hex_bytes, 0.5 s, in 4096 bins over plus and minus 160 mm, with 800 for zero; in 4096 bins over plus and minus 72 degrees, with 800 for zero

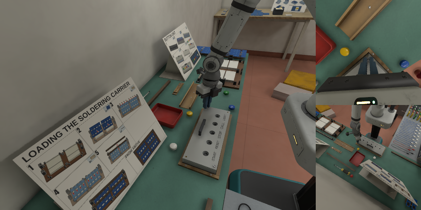R 203 520 654, -1 100 1, 89 0 45, 7. Base. Camera 1370, -4 61 79, 100 6 0

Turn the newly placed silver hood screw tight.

7F47FD7FF8037FDCC2FF3800800800
